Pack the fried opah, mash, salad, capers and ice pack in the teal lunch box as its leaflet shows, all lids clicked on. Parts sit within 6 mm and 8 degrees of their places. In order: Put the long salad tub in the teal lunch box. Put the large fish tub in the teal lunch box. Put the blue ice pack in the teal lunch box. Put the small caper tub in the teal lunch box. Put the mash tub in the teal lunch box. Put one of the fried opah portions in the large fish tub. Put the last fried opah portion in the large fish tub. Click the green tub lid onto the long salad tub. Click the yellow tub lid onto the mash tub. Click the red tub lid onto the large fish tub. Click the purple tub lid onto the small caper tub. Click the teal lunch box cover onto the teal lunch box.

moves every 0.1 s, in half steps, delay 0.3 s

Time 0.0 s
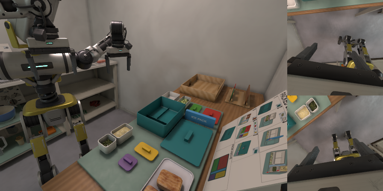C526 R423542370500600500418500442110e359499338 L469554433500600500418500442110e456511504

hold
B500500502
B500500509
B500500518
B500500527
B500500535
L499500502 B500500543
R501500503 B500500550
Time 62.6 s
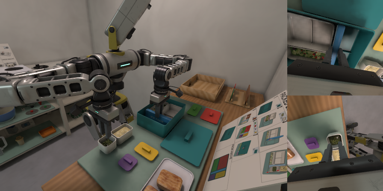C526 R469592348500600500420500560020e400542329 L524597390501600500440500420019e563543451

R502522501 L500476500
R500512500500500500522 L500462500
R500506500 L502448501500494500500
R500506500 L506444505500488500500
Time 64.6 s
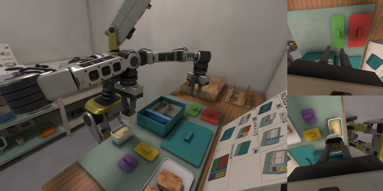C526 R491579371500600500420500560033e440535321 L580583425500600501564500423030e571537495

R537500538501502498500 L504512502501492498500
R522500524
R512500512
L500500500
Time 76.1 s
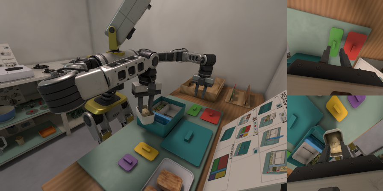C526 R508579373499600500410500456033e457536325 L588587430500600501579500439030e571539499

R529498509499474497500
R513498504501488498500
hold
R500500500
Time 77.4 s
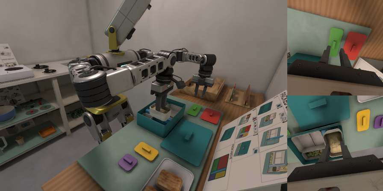C526 R523579379500600500440500420033e471536331 L588587429500600501579500439030e571539499

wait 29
R500512500
R500524500500498500500
R501536498
R503542495
R501550494
R500552496
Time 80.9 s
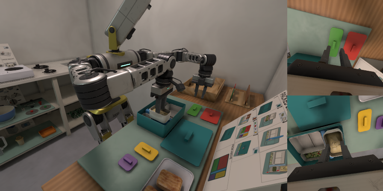C526 R523582379500600500441500420033e471537331 L588587429500600501579500439030e571539499

R500542500
R500530500
R501520503
R501514503
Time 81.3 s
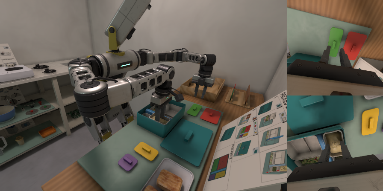C526 R524593378500600500441500420033e470543330 L588587429500600501579500439030e571539499

R501512503
R502512501
R502508501
hold
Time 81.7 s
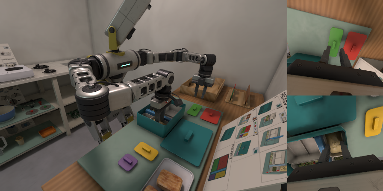C526 R524597378500600500441500420033e470545330 L588587429500600501579500439030e571539499

hold
hold
hold
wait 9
R502504501501500498490
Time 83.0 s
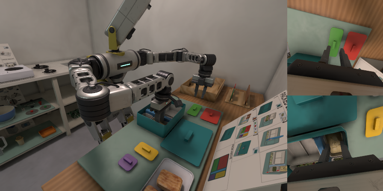C526 R524598378499600500441499420033e470546330 L588587430500600501579500439030e571539499

hold
R500502500502500501497
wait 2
R500498500
R500494500
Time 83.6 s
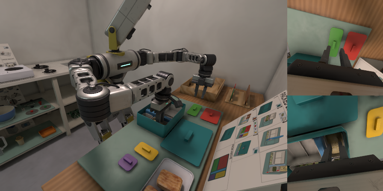C526 R524599378500600500441500419022e470546330 L588587430500600501579500439030e571539499

R500478500
R500460500
R501444498
R502434496
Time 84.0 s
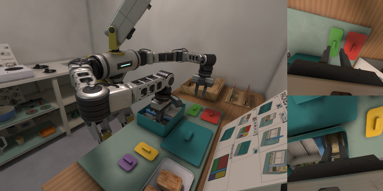C526 R524598378499600500441500419022e470546330 L588587429500600501579500439030e571539499

R502444472500498500500
R501464443500496500540
R503482410500496500540
R503494391500494500540
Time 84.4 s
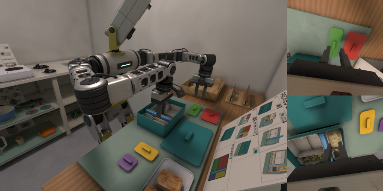C526 R524585377500600500441500419022e470541330 L588587430500600501579500439030e571539499

R504500380500494500516
R505502378500494500500
R505502378498494499500
R504504380498494499500e475494492
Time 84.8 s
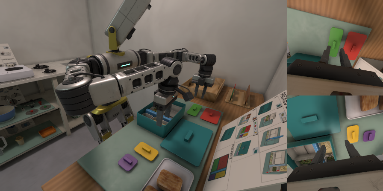C526 R525582357500600501444500417068e462539327 L588587430500600501579500439030e571539499

R504514385498494499500
R504524389498494499500
R503538410499494502500
R503546437
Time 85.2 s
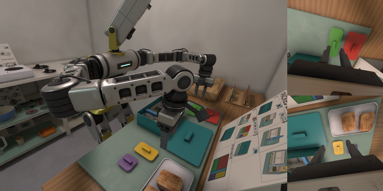C526 R525582335500600501447501415067e455539324 L588587430500600501579500439030e571539499

R503544466498496499500
R502534487
R501518498
R502508501
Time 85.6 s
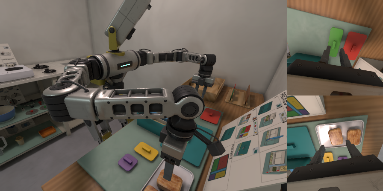C526 R526589315499600501450501413067e455542324 L588587429500600501579500439030e571539499

hold
hold
hold
hold
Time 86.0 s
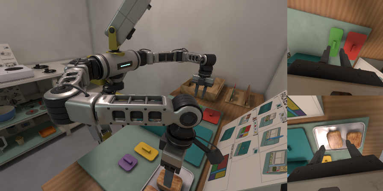C526 R526594314500600500452500413067e455544324 L588587430500600501579500439030e571539499

hold
R500526500
R500550500
R500552500
R500536500
R500524500
R500514500
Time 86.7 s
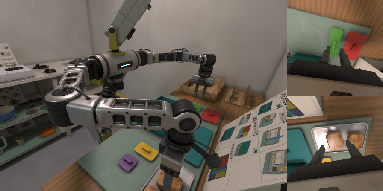C526 R526599314500600500452500413067e455546324 L588587430500600501579500439030e571539499

hold
hold
R500500500500500500478
hold
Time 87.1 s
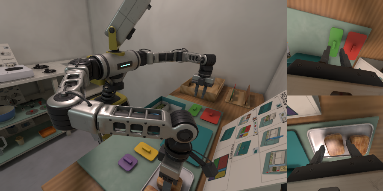C526 R526605314500600500452500413067e455549324 L588587429500600501579500439030e571539499

hold
hold
hold
hold
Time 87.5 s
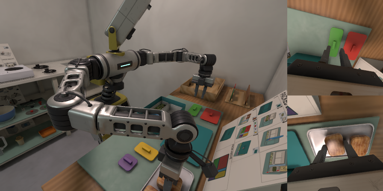C526 R526605314500600500452500413053e455549324 L588587430500600501579500439030e571539499

R500496500500500500493
R499480502
R502462505
R505442522500502500504
R510430545
R517434572500504500500
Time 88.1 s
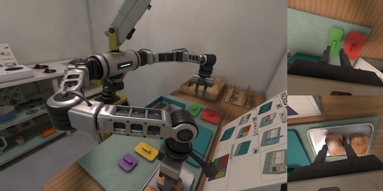C526 R526604314500600500452500413052e455548324 L588587429500600501579500439030e571539499

R522450593
R523468604500504500500
R525478610500504500500
R524488611502504501500
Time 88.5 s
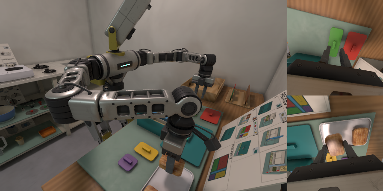C526 R528591323500600500450500413052e456543324 L588587429500600501579500439030e571539499

R526494612502504501500
R525498614500504500500
R525500614500504500500
R524500611500504500500e557490538
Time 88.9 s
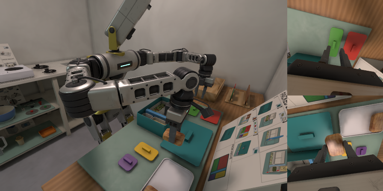C526 R534586346500600500447500415052e465541328 L588587430500600501579500439030e571539499

R524500611502504501500
R526498612501504498500
R526500612501504498500
R524500609500504500500
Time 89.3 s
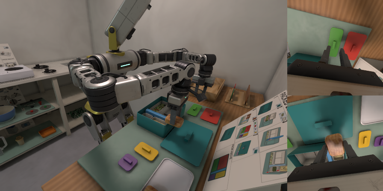C526 R539586370500600500445499417052e477540335 L588587429500600501579500439030e571539499

R523500602500504500500
R520498587
R516498569501502498500
R511500547
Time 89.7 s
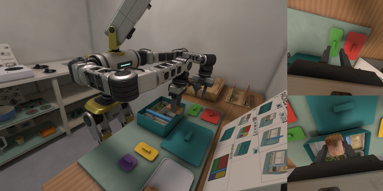C526 R544586394500600500442500418052e490539347 L588587429500600501579500439030e571539499

R507500528
R503500512
R502500505
hold
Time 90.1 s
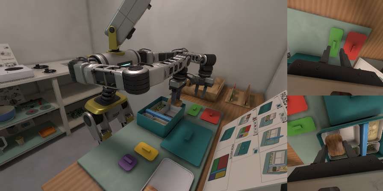C526 R548585408500600500441500419052e498538358 L588587430500600501579500439030e571539499

hold
hold
R500498500500502500500
hold
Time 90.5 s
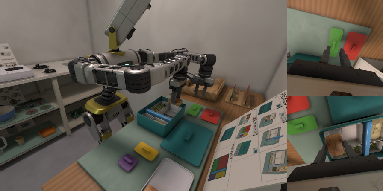C526 R548586411500600500441500419052e498538359 L588587429500600501579500439030e571539499

hold
hold
R499518497
R499536497
R499552497
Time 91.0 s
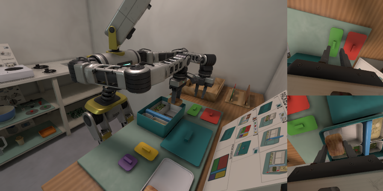C526 R548585411500600500440500420052e498538359 L588587430500600501579500439030e571539499

R498558499
R498552499
R500538500
R502528501
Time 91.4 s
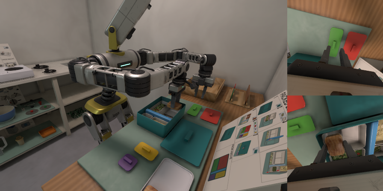C526 R548594411500600500440500420052e498541359 L588587430500600501579500439030e571539499

R503526504
R503520504
R500514500
R500508500
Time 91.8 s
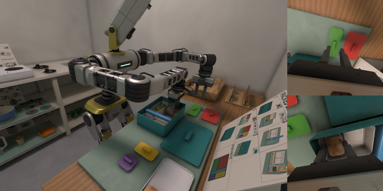C526 R548602411500600500440500420052e498546359 L588587430500600501579500439030e571539499

R500502500
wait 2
R500502500500500500510
R500502500500500500505
hold
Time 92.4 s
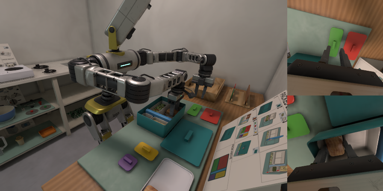C526 R549604411500600500440500420052e498548359 L588587429500600501579500439030e571539499

hold
R500498500
R500496500
R500484500
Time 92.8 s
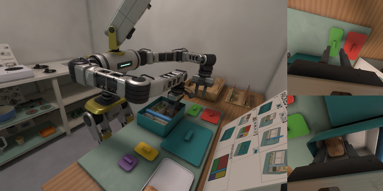C526 R549605411500600500440500420057e498548359 L588587429500600501579500439030e571539499

R500466500
R500444500
R500424500
R499420497
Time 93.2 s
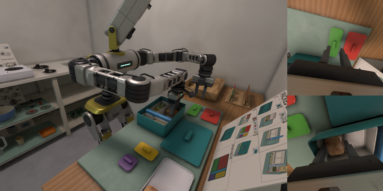C526 R549602411500600500440500420057e498547359 L588587429500600501579500439030e571539499

R496432489
R490454466
R479474432
R471488407502500501513
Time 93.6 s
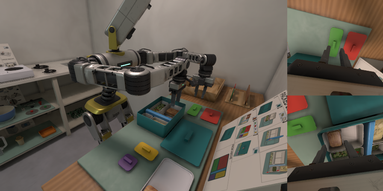C526 R548587410501600500440500420057e498540359 L588587430500600501579500439030e571539499

R466496395
R464500390499500502500
R464502390
R464500390
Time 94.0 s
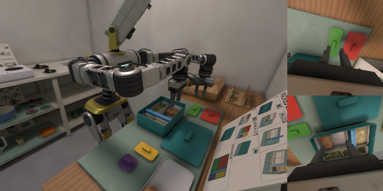C526 R544582395500600501440501420070e492537349 L588587429500600501579500439030e571539499

R465500388
R463500387
R464500390
R464500390
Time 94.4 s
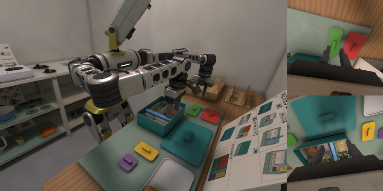C526 R536582371500600500440500420070e477538335 L588587429500600501579500439030e571539499

R465500388
R465500388
R464500390
R464502390500498500500
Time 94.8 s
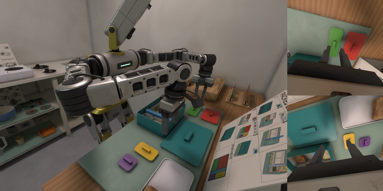C526 R528582348500600500440500420070e462539327 L588587430500600501579500439030e571539499

R464504390
R465512392
R467522398
R472534414
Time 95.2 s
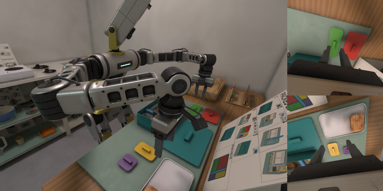C526 R520582324500600501441501419070e450540323 L588587430500600501579500439030e571539499

R481544438
R489544464
R494534484
R498520495
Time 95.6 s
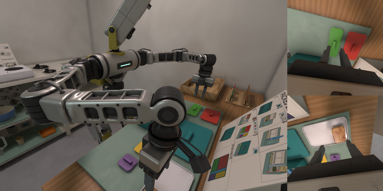C526 R514588304500600501441501419070e445542322 L588587429500600501579500439030e571539499

R501510498
hold
hold
hold
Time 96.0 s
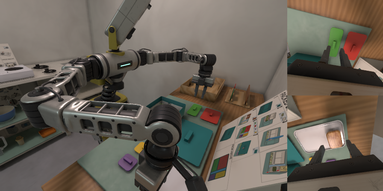C526 R513594300500600501441500419070e444545321 L588587430500600501579500439030e571539499

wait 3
R502526501
R502550501
R502554501
R500538500
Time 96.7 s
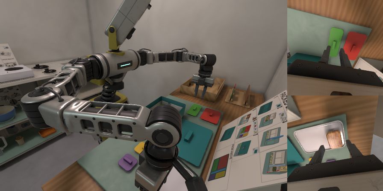C526 R513594300500600500441500419070e444545321 L588587430500600501579500439030e571539499

R499524502
R500512500498502499476
R500506500
R498502499500500500500
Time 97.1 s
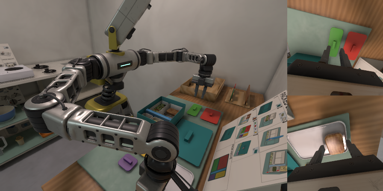C526 R513604300500600501441500419070e444549322 L588587429500600501579500439030e571539499

hold
hold
R500500500500500500493
R500496500
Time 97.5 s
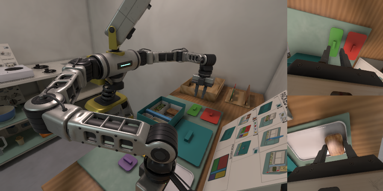C526 R513605300500600500441500419052e444549322 L588587430500600501579500439030e571539499

R500480500500500500504
R502460505
R507440523
R513430546e505466498
R520436574
R524450593
